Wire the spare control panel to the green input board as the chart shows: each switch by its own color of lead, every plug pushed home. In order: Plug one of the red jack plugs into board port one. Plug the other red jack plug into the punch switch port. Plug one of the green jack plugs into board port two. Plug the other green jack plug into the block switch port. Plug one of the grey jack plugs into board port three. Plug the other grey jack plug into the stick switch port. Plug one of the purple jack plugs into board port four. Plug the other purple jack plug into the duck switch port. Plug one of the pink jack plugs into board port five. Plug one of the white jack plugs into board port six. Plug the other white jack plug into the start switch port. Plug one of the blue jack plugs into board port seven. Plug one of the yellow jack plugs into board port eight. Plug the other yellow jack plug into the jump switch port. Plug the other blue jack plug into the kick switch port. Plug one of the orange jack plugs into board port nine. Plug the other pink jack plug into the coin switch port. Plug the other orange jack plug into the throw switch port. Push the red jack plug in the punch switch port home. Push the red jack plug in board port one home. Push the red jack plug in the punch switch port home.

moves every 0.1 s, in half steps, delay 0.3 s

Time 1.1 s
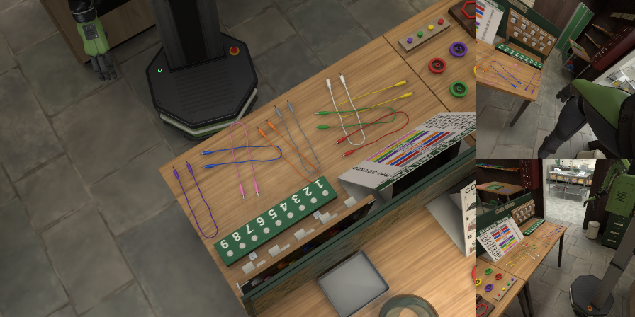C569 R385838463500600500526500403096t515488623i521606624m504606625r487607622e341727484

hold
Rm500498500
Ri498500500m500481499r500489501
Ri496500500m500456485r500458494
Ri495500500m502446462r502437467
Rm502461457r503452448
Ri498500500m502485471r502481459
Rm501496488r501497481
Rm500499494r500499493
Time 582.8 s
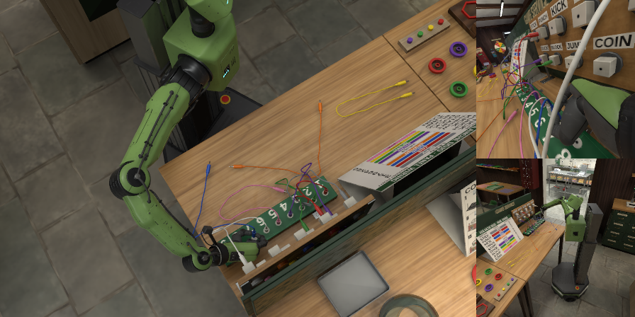C569 R487908349529569566593496464000t518536606i518558609m507545563r490543556e406845371

hold
R502506500502506500500
R504512500504510498500
R502512500504508498500
R500510500502506500500
R500510500500504500500
R500510500
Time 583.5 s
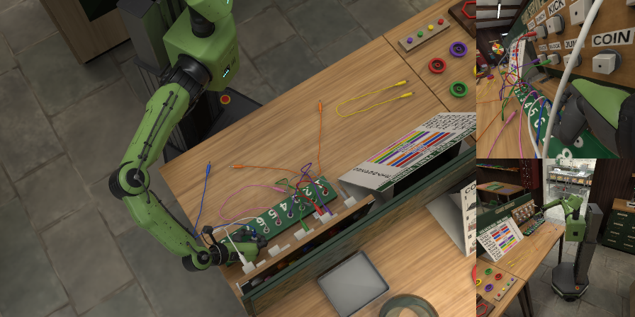C569 R488909349531568566592496460000t518536606i518558609m507545563r490543557e405847371

R500510498500504500500
R498508494500504500500
hold
Rt499505497i501495497
Rt499506497i501494497r500500499
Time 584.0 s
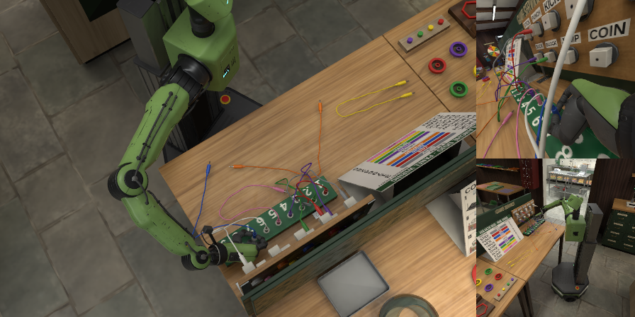C569 R488911349534567566590496457001t519536606i518559609m507545563r490543557e403849371

Rt500507496i502493496
R500502498500502500500t500510495i502490495
R500506496500504500500t501516491i503485491r500500501
R498510494t502520488i504481488
R498512500i504481487r499500500
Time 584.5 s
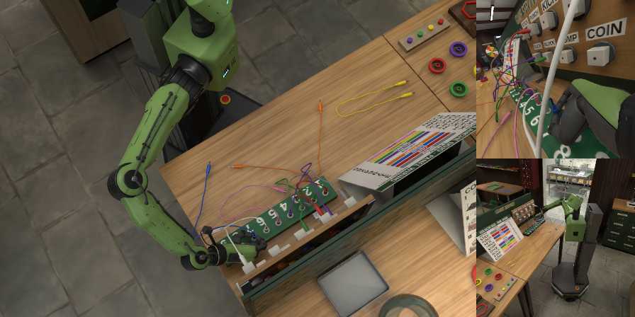C569 R487912348535567565590496456001t519536606i519559608m507545563r490543556e403849371

R498510504t501520487r500500499
R500510502500502500500
R504510498500504500500m500500499
R502510498
R498512498
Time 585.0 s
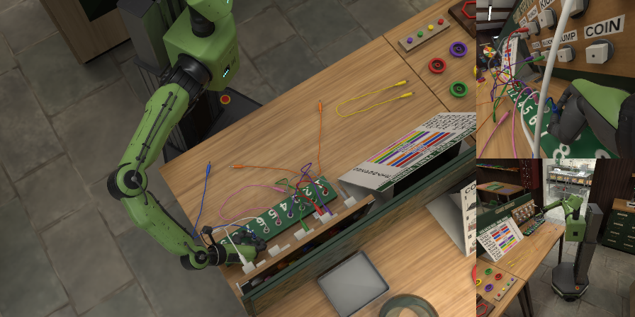C569 R487913348536567564589496455000t520537606i518559608m507545563r489543556e403850372

hold
R498512500
R500512500502502500500
hold
hold
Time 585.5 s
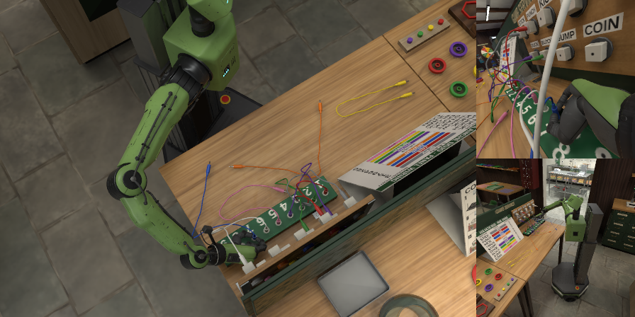C569 R487914348537568563588495453000t521536606i519558608m507545562r490543556e402851372

R500504500t499516490i503485492
R500500498t499506497i501495498
R493490484t500499500i500501500
R480480471502498500500t500498500i500502500
R455468459504494498500t501497500i500504500
R433464452506492498500t499495500i499505500m500499504r500499504
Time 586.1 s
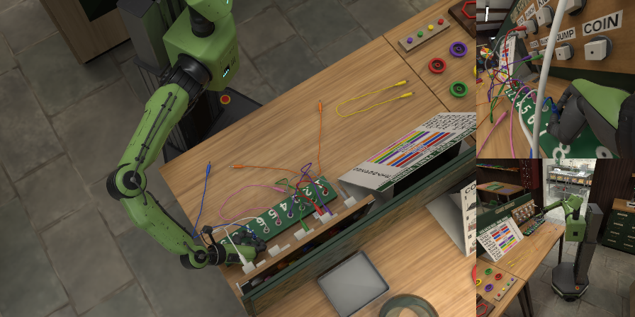C569 R488915348538567564588496452000t521536606i518558608m507545562r490543556e402851372

R413464450506492498500t497496501m500499506r500498506
R401468454506492498500t497497500m499500507r500498507
R392472469508490497500t498499500m499500506r500499505
R391474489510486497500m500500505r500500504
R397472513512480493500t499500500m500500502
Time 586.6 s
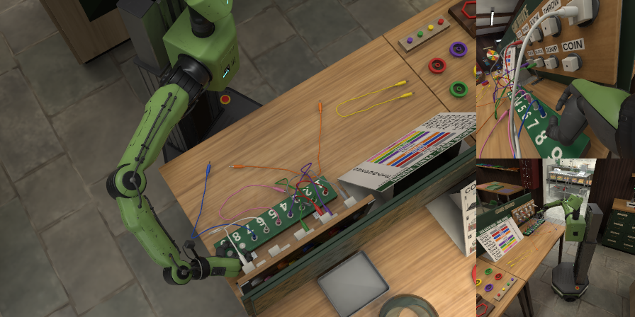C569 R474907337536565567590496456007t520531606i518563608m507544566r490541559e402852372

R407462524511476489500m500500502
R435438512497476484500
R468412496479478481500
R499398486463480478500m500500501
R519396483454482477500
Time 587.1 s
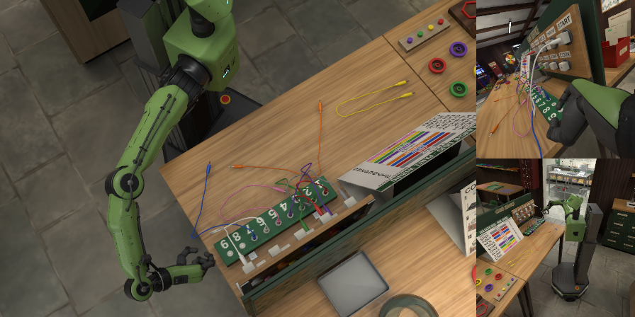C569 R446899335530557577595493468008t518530606i518564608m506544573r490541566e399856372

R531400484450482477500
R539408487449482479500
R546414493449482481500
R550416499449482481500
R552418501449482481500
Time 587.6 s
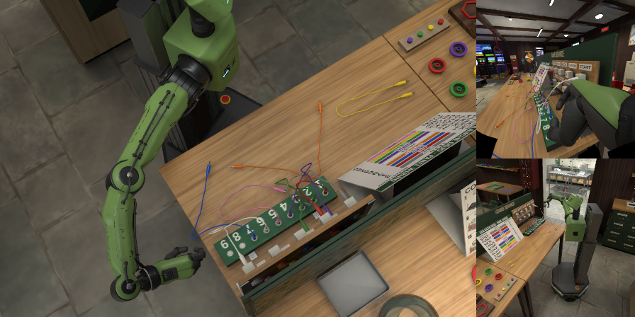C569 R447872330530577556594466495008t518530606i518564608m506543574r490541566e403842373

R546426505451482483500
R528454504469488490500
R510484501
hold
hold
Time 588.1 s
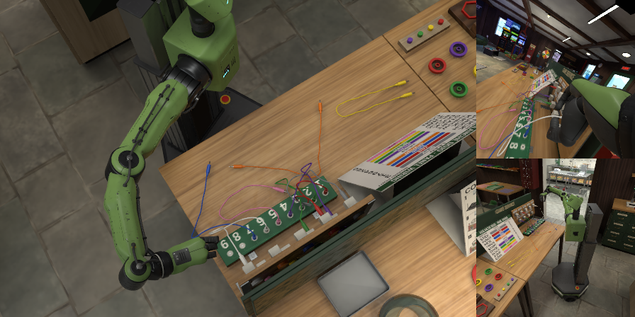C569 R459851329536591522586458529008t518530606i518564608m506543574r490541566e406829376

hold
hold
B499500504
B495500516
B489500533
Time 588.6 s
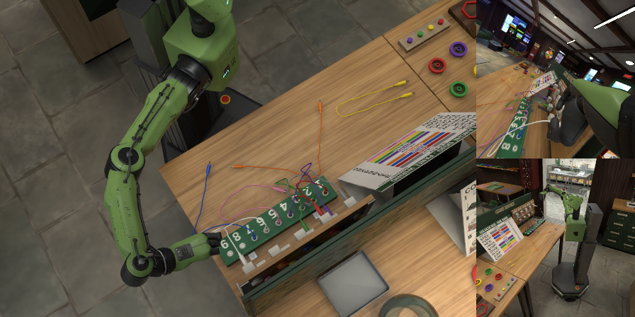C569 R460851329537591521586458529008t518530606i518564608m506543574r490541566e406829376

R504498504 B484499549
B480499561
B478499567
B477499569
R500500500 B478499568
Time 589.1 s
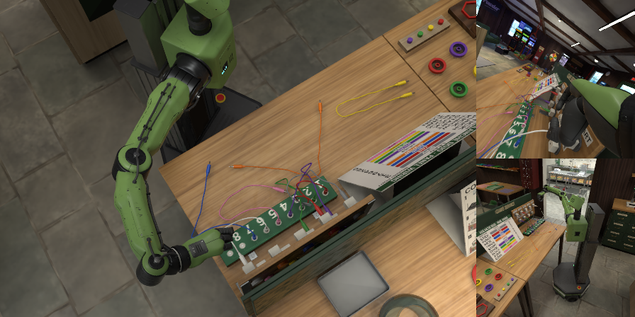C569 R470851333535590524583458536008t518530606i518564608m506543574r490541566e413829376

B480499561
B484499549
B489499533
R498500498 B495500515
B499500506
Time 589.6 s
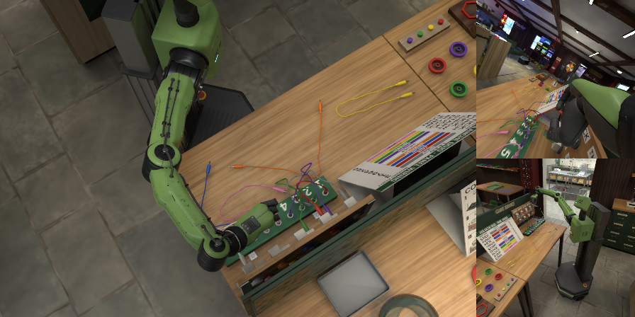C569 R499851350528591532572458555008t518530606i518564608m506543574r490541566e432829377

R498500496 B499500509
R500500498 B498500518
R502500502 B496500528
B495500537
B494499546
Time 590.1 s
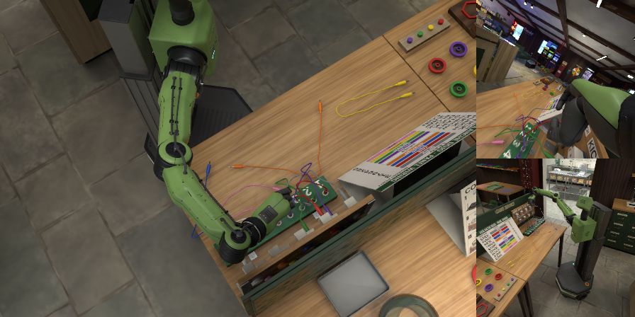C569 R506851355526591534568458561008t518530606i518564608m506543574r490541566e438829378

R502498502 B494499553
B493499559
B492499565
R500500502 B491499571
B491499575
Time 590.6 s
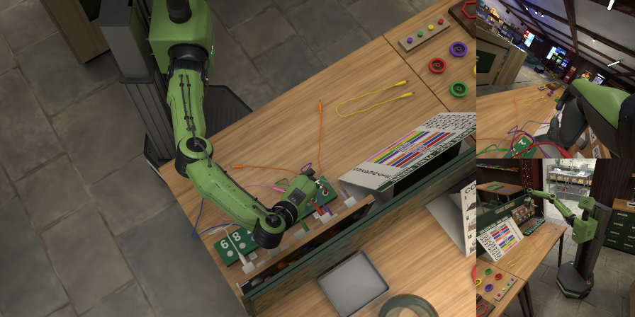C569 R527851372520591538557458571008t518530606i518564608m506543574r490541566e458829383

B490499578
B490499580
B490499582
B490499583
R500500502 B489499584
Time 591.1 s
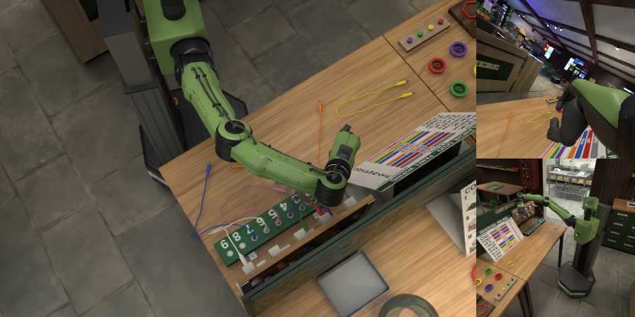C569 R551851400510591541538458583008t518530606i518564608m506543574r490541566e479829393

B490499581
B490499579
R500498500 B491499576
B491499572
B492499566
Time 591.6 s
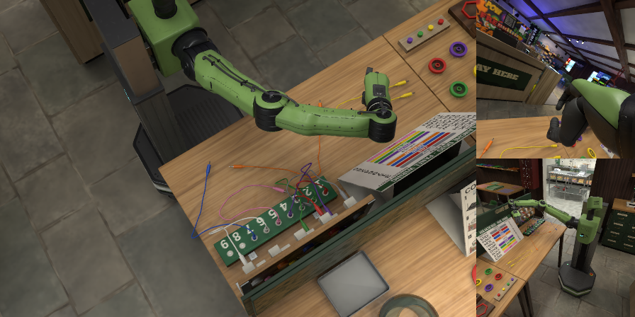C569 R570851444497591542511458590008t518530606i518564608m506543574r490541566e504829415

B493499560
B494499554
B494499547
R500500498 B495499539
B496499530
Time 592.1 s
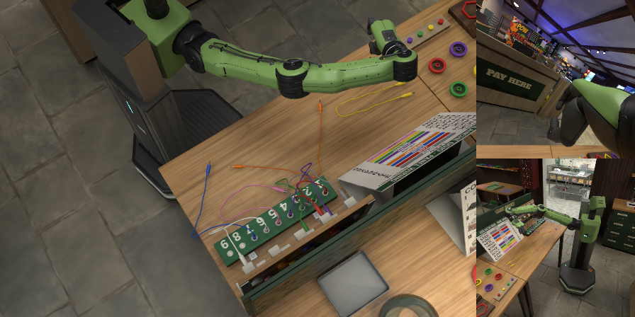C569 R576851483486591540487458590008t518530606i518564608m506543574r490541566e519829438

B498499522
R502500498 B499499513
hold
hold
R532536500503506486500 B500500500
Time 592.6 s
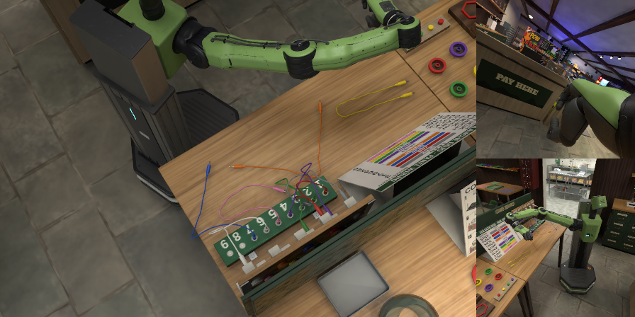C569 R574851504481591538475458587008t518530606i518564608m506543574r490541566e525829452

R566574502506510470500
R582594497506512464500
R581594489502512462500
R577592479497512460500
R572590471493512458500
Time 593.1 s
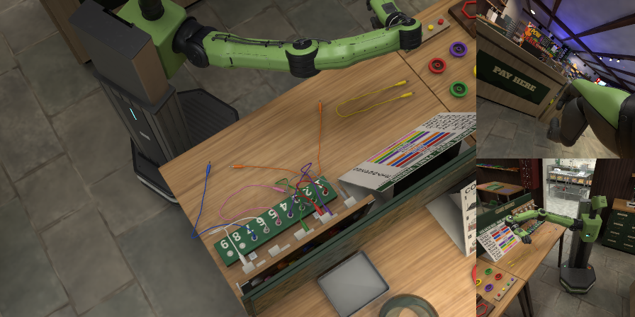C569 R582858505492591540473459587008t518530606i518564608m506543574r490541566e526832453

R572590461489510459500
R569592453485510459500
R565588444481508459500
R560584438479508459500
R554580432475506461500
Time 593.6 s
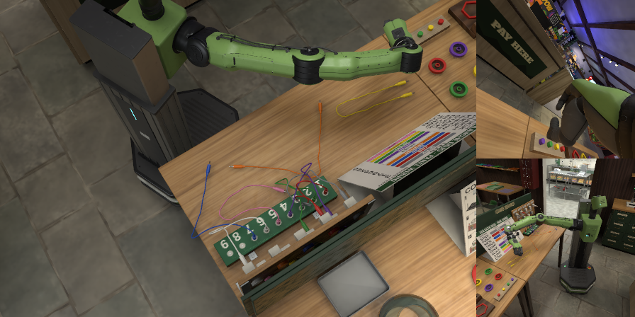C569 R603883498528589536470473591008t518530606i518564608m506543574r490541566e529842453

R546572429474504466500
R536558436476504471500
R525542450483502479500
R512522473489502489500
R505506492
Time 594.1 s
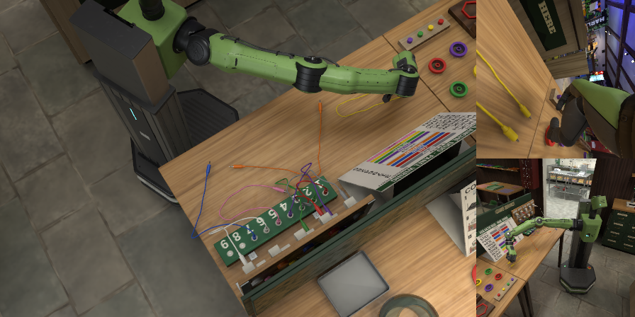C569 R619905480559579517470502595008t518530606i518564608m506543574r490541566e530851451

hold
hold
hold
R493510486513494491500
R486522475527490482500
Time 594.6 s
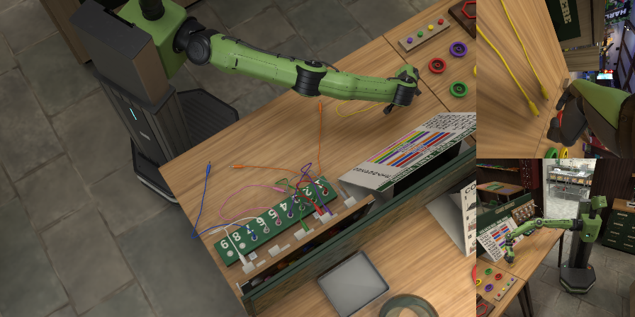C569 R622911473567574509472513595008t518530606i518564608m506543574r490541566e530853450

R484532475529490480500
R487532485523494482500
R492532497513498489500
R496532500504502494500
R498526500498504496500
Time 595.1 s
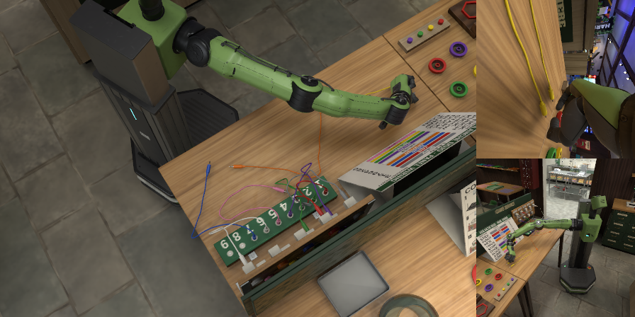C569 R620915469574563524468502595008t517530606i518564608m506543574r490541566e527862442

R500520500
R500510500
hold
R500504500
hold
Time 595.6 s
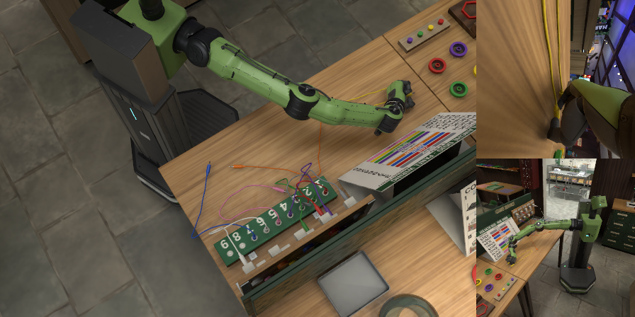C569 R620922469577558525469501595008t517530606i518564608m506543574r490541566e524868439

hold
R500506502t501499500
R498506504
R498506504t502500500
Ri500501501
R500506502
Rt502500501i500502501
Rt501504501i500497501
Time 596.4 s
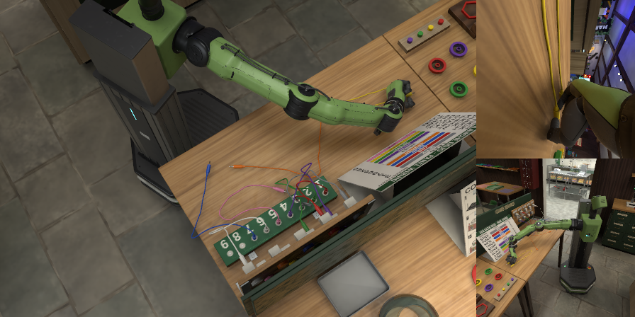C569 R619922469577558525469501595008t517530606i518563607m506543574r490541566e524868439

Ri500496501
Rt501505500i501495500
Ri501495500
Ri501495500
Rt500499500i500495500
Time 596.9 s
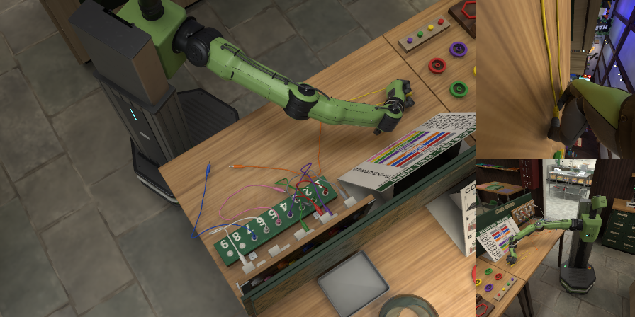C569 R619922470577558525469501595004t517533607i518561608m506543574r490541566e524868439

Rt501504497i501494497m500500499r500500499
Rt502513492i503488492m500500497r500500497
R502506496t503519488i504483488m500500497
R500508496m500500497r500500497
Rt502519489i500482488m500500497r500500497
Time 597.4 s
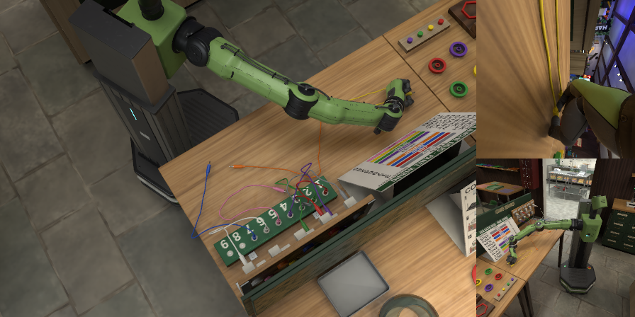C569 R619921470577558525469501595001t517534606i518558608m506543574r490541565e524868439

R502504500500500500500m500500497
R500502500m500500497r500500497
R502492498500498502500m500500497
R502478498500496502500m500500497r500501497
R500454500502494504500t503517489i503483489m500500497
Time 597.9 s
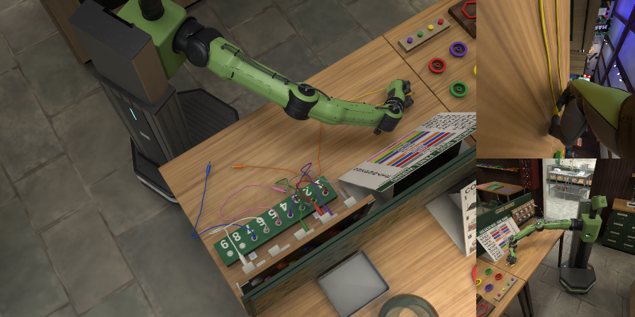C569 R619921469577558525469500595000t517535606i519557607m506543569r490541561e524868439

R498440502502492506500t502513492i502487492m500500497r500501498
R500456500t501509495i501491495m500501498r500501498
R500484500
Rt501509495m500501499r500501499
hold
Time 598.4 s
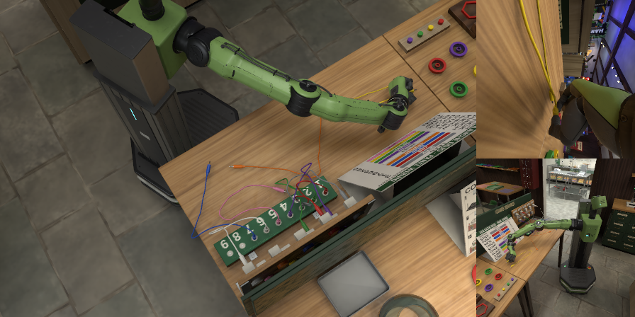C569 R619913469574560529465498594000t517535606i519557608m506543564r490542557e526864441

R496496506502498500500t501508495i502492495
R488474535512492505500t500507496i501493496
R478450568521486511500t500506497i501494497
R467430584525480514500t500505497r500500501
R460422587527476514500i501495497
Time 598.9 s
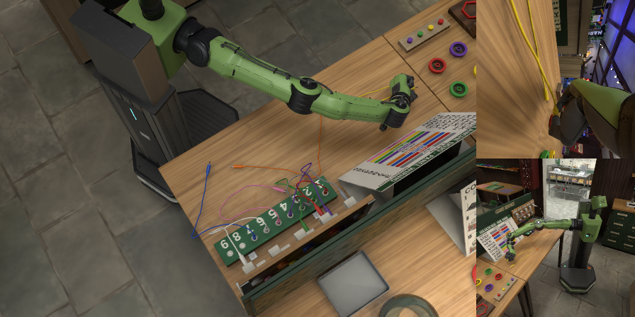C569 R619911470574561530464497593001t517535606i519557608m506545562r490543555e526863441

R453416581525474516500t500506497i501494497
R447414576523472517500
R440412568521472517500t500507496i502493496
R434410560519470519500t500508496i502492495
R427408553517468519500t501509496i502491495
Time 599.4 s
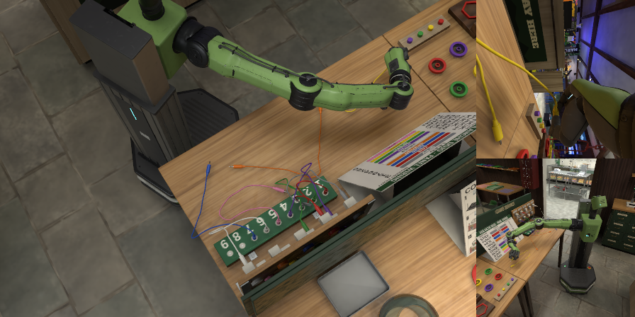C569 R610893491558560555450473582001t517535606i518557608m506545562r490543556e527858442

R423410545513468519500
R418412537509466519500t501510496i501490495
R412414528505466522500
R407416520501466522500
R403418512497464522500
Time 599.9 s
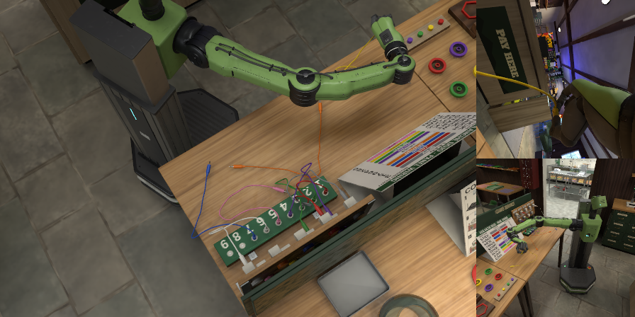C569 R590867509527557578436450558001t516535606i520557608m506545562r490543556e526850442

R398424503491464523500
R395428493485464521500
R393434483479464521500
R390440475473466520500
R392448467465468518500
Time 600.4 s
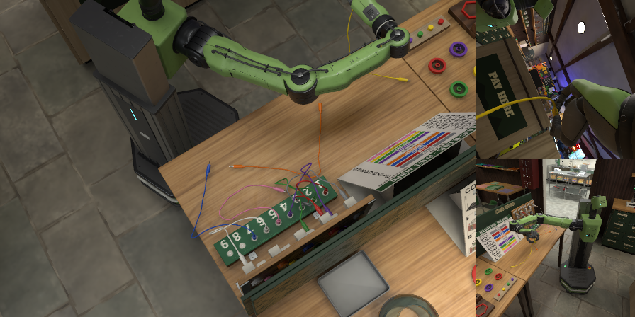C569 R566847513494560580432439541001t515535606i520557609m506545562r490543556e524845441

R391454459459470517500
R393460453455474513500
R403470450454478509500
R440484466470486506500
hold
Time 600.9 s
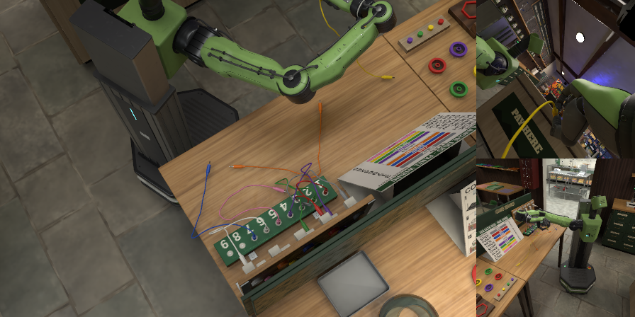C569 R533831504459577549431439539001t515535606i520557609m506545562r490543556e518837436

R500502498498500502500t502507496i500492495
Rt501504497i499494496
Rt502504498i500495497m500500501
hold
R500502500500500500500t501504498
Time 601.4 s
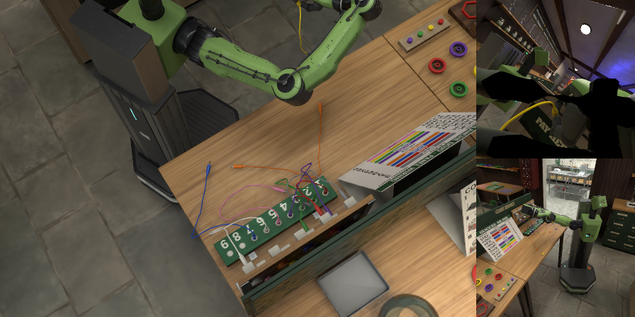C569 R522828497454583532430444544001t515535606i519557608m506545562r490543556e517837434

B501500496
B501500490
B502500481
B503500473
R500498498 B505500466
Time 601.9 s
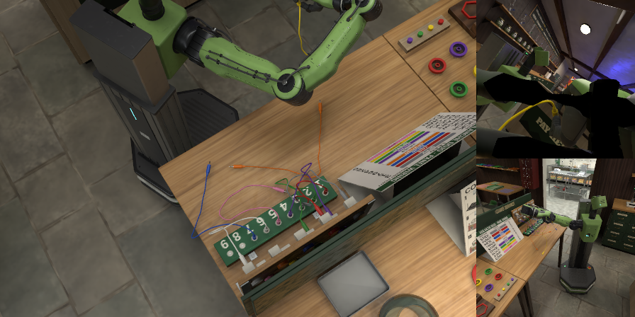C569 R522828497454583532430444544001t516535606i519557608m506545563r490543556e517837434

B506500459
B507500453
B507500446
B508500440
B509499435
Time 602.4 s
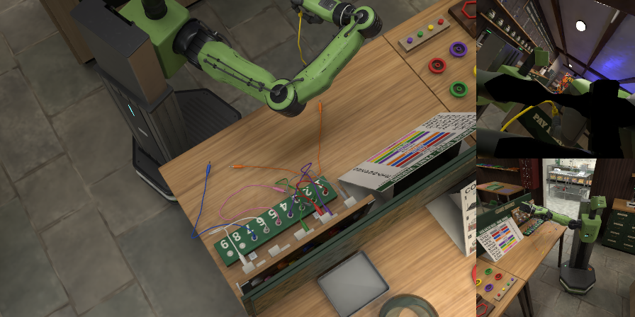C569 R523828487457583536435444551001t516535606i519557608m506545563r490543556e511837424

B510499431
B510499427
B510499423
B511499420
B511499417
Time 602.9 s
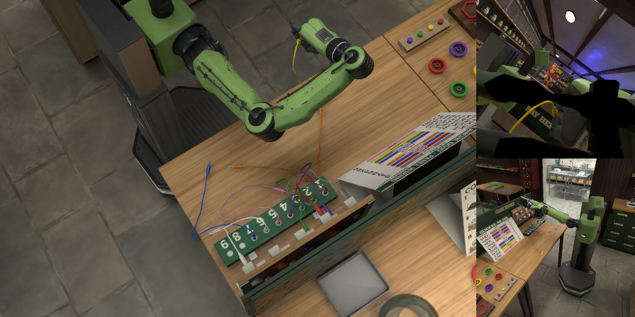C569 R522828464467583545448444564001t516535606i519557608m506545563r490543556e496837406

R500500500 B511499416
B511499415
B512499416
B512499416
B511499417
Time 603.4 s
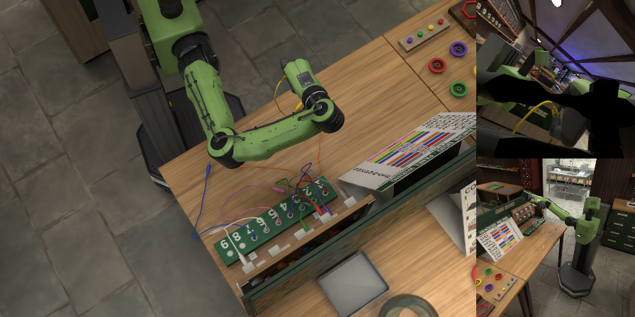C569 R510828433483583554472444578001t516535606i519557608m506545563r490543556e463837386

B511499419
B511499421
B510499425
B509499429
B509499434
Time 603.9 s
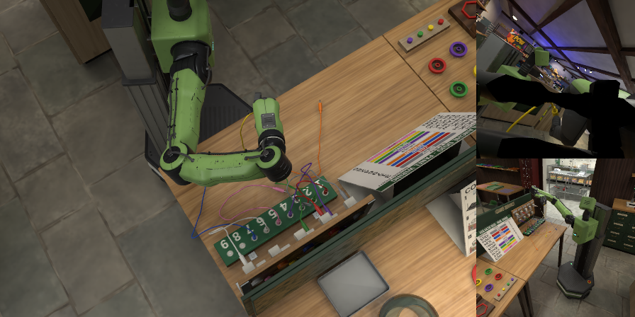C569 R490828409500583556497444583001t516535606i519557608m506545563r490543556e432837378

B508499439
B507499445
B507499451
R500500502 B506499457
B505499464
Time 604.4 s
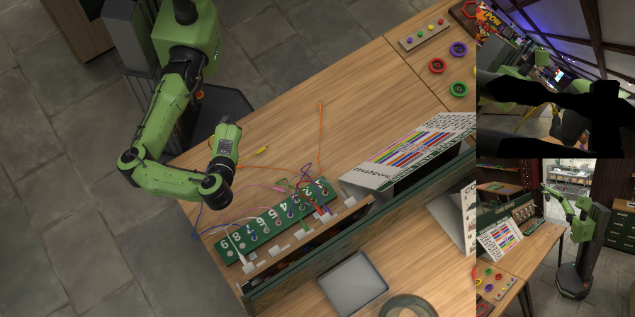C569 R472828396513583555516444581001t516535606i519557608m506545563r490543556e411837379

B504499471
R500500502 B503499479
B501499487
R502500502
hold
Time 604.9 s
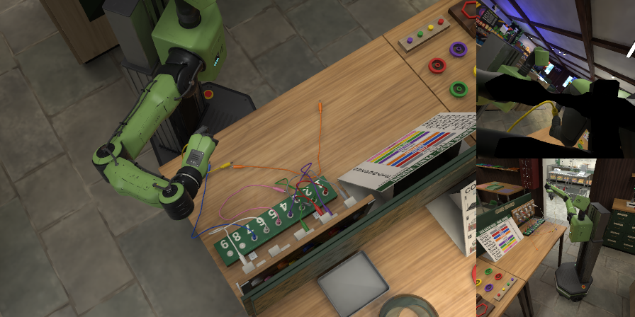C569 R458828390521583552528444578001t516535606i519557608m506545563r490543556e395837382

hold
hold
B500500500
hold
hold
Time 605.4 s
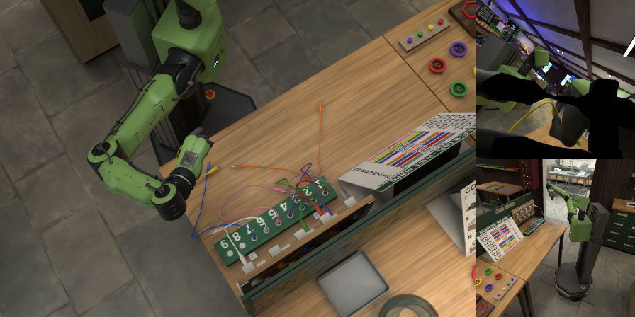C569 R456828389522583551530444577001t516535606i519557608m506545563r490543556e393837383

hold
hold
hold
hold
hold
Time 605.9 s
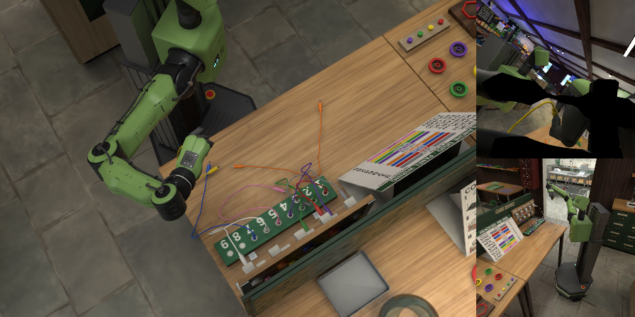C569 R456828389522583551530444577001t516535606i519557608m506545563r490543556e393837383

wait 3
R514474523492510497500
R527450548484520493500
R534440564481526491500t501505498i500495497
R540444566485530487500t501506498i501494496
R548452561489530481500t501507497i501493495
